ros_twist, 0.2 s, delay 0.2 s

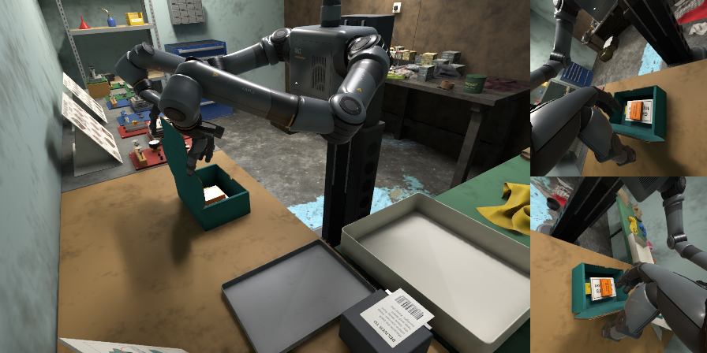R 621 -124 241, 21 19 -96, -75 66 -4, 70, tips 17 4 124, 27 90 125, 6 90 125, -16 90 121. L 610 156 240, 23 -16 -96, 68 73 4, 71, tips 17 -3 124, 28 -90 125, 6 -90 125, -16 -90 121. Base. Camera 797 857 597, -42 -76 -50, -86 50 -5

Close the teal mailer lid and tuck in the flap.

right_twist: {linear: {x: 0.000, y: 0.000, z: -0.074}, angular: {x: 0.05, y: 0.01, z: -0.16}}
right_gripper: {position: 0.065}
right_thumb: {thumb_x: 0.000, thumb_y: 0.017, thumb_z: 0.000}
right_index: {index_x: 0.002, index_y: -0.006, index_z: 0.000}
right_middle: {middle_x: 0.000, middle_y: -0.006, middle_z: 0.000}
right_ring: {ring_x: -0.002, ring_y: -0.016, ring_z: 0.000}
left_twist: {linear: {x: 0.001, y: -0.002, z: -0.078}, angular: {x: -0.05, y: -0.01, z: 0.13}}
left_gripper: {position: 0.065}
left_thumb: {thumb_x: 0.000, thumb_y: -0.019, thumb_z: 0.000}
left_index: {index_x: 0.000, index_y: 0.009, index_z: 0.000}
left_middle: {middle_x: 0.000, middle_y: 0.004, middle_z: 0.000}
left_ring: {ring_x: 0.000, ring_y: 0.009, ring_z: 0.000}
cmd_vel: {linear: {x: 0.000, y: 0.000}, angular: {z: 0.00}}
